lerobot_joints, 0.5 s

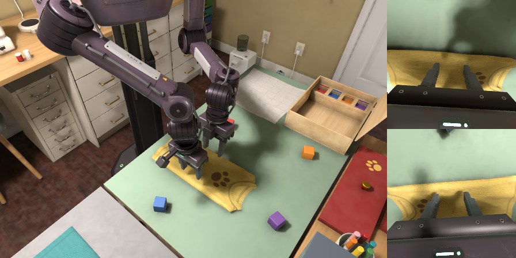R joints 81 -7 -126 57 -49 13 40, 497 54 54, -3 11 -99, -86 -51 -3, 50. L joints -2 -4 2 97 -45 -89 -17, 438 151 54, 8 -8 -99, 86 51 3, 50. Torso joints 855. Base. Camera 978 -103 759, -66 23 -72, 33 94 -1
{"right_j1.pos": 80.6, "right_j2.pos": -6.7, "right_j3.pos": -126.4, "right_j4.pos": 57.3, "right_j5.pos": -49.4, "right_j6.pos": 13.3, "right_j7.pos": 40.5, "right_grip.pos": 46, "left_j1.pos": -2.5, "left_j2.pos": -4.2, "left_j3.pos": 2.2, "left_j4.pos": 96.7, "left_j5.pos": -44.6, "left_j6.pos": -89.5, "left_j7.pos": -17.3, "left_grip.pos": 45, "t1.pos": 854.7, "forward.pos": 0.0, "left.pos": 0.0, "turn_left.pos": 0.0}

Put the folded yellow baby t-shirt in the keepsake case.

{"right_j1.pos": 74.5, "right_j2.pos": -9.1, "right_j3.pos": -123.9, "right_j4.pos": 48.3, "right_j5.pos": -52.5, "right_j6.pos": 12.4, "right_j7.pos": 34.0, "right_grip.pos": 46, "left_j1.pos": -1.8, "left_j2.pos": -2.5, "left_j3.pos": 1.1, "left_j4.pos": 91.9, "left_j5.pos": -43.4, "left_j6.pos": -85.8, "left_j7.pos": -16.8, "left_grip.pos": 45, "t1.pos": 855.6, "forward.pos": 0.0, "left.pos": 0.1, "turn_left.pos": 0.0}
